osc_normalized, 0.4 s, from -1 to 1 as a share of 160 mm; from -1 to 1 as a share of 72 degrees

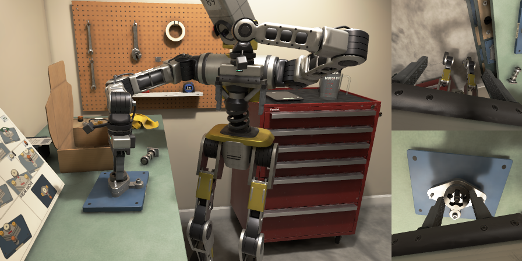R 544 -219 71, 6 -6 -100, -72 -69 0, 49. L 402 103 267, 0 0 -100, 0 -100 0, 110. Base. Camera 1230 305 472, -88 -36 -31, -38 93 1

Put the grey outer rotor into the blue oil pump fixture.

[-0.002, 0.003, -0.023, 0.000, 0.000, 0.000, 0.21, 0.000, 0.000, 0.000, 0.000, 0.000, 0.000, -1.00, 0.000, 0.000, 0.000]
